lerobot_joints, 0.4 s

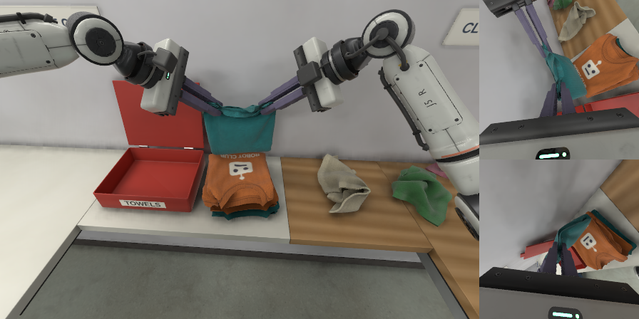R joints 69 26 -37 84 -106 81 -79, 628 -65 1019, 41 63 -66, -68 -26 -68, 9. L joints 111 39 -103 91 107 -41 -65, 621 59 1019, 49 -58 -66, -71 18 -68, 10. Torso joints 271. Base. Head 0 40. Camera 155 0 1249, 76 0 -65, 0 -100 0
{"right_j1.pos": 69.4, "right_j2.pos": 25.7, "right_j3.pos": -36.7, "right_j4.pos": 83.7, "right_j5.pos": -105.6, "right_j6.pos": 81.1, "right_j7.pos": -79.3, "right_grip.pos": 7, "left_j1.pos": 111.4, "left_j2.pos": 39.4, "left_j3.pos": -103.4, "left_j4.pos": 90.9, "left_j5.pos": 106.6, "left_j6.pos": -41.4, "left_j7.pos": -65.1, "left_grip.pos": 8, "t1.pos": 270.6, "forward.pos": 0.0, "left.pos": 0.0, "turn_left.pos": 0.0, "pan.pos": 0.0, "tilt.pos": 40.2}

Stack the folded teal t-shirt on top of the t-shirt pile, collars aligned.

{"right_j1.pos": 67.4, "right_j2.pos": 25.8, "right_j3.pos": -37.2, "right_j4.pos": 83.3, "right_j5.pos": -106.7, "right_j6.pos": 78.5, "right_j7.pos": -81.2, "right_grip.pos": 4, "left_j1.pos": 110.5, "left_j2.pos": 39.2, "left_j3.pos": -105.8, "left_j4.pos": 91.3, "left_j5.pos": 104.7, "left_j6.pos": -37.6, "left_j7.pos": -64.4, "left_grip.pos": 4, "t1.pos": 270.0, "forward.pos": 0.0, "left.pos": 0.0, "turn_left.pos": 0.0, "pan.pos": -0.1, "tilt.pos": 40.1}
